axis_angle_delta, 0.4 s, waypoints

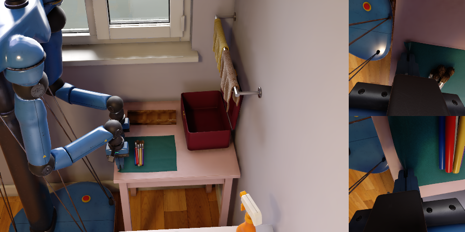R 319 -49 13, 6 0 -100, 100 1 6, 6. L 318 106 13, 6 -1 -100, 100 1 6, 3. Base. Camera 495 -1392 1468, 4 75 -66, 100 -5 0

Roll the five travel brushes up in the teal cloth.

right position: 0.0 -0.1 -0.3; rotation: 0.33 0.94 0.00 0.5; gripper: 0.2
left position: 0.0 0.1 -0.2; rotation: 0.03 1.00 0.03 0.4; gripper: 0.0
base: 0.0 0.0 0.0
